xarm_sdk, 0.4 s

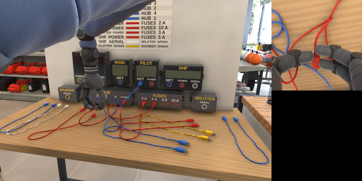R 694 -111 67, 3 -1 -100, 22 97 0, 5, tips 0 -17 159, 15 6 160, -15 15 160. Base. Camera -103 -538 413, 93 26 -28, 27 -96 0
arm.set_servo_cartesian([694.0, -111.5, 67.0, 179.9, 1.6, 167.0])
arm.set_gripper_position(30)
arm.move_thumb(0.0, -17.3, 159.4)
arm.move_index(15.2, 5.7, 160.4)
arm.move_middle(-15.2, 15.4, 160.2)
base.move(0.0, 0.0, 0.0)

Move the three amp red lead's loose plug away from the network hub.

arm.set_servo_cartesian([670.1, -111.6, 63.6, 179.8, 2.4, 207.4])
arm.set_gripper_position(0)
arm.move_thumb(0.0, 7.6, 142.1)
arm.move_index(15.2, -14.3, 147.2)
arm.move_middle(-15.2, -5.4, 148.9)
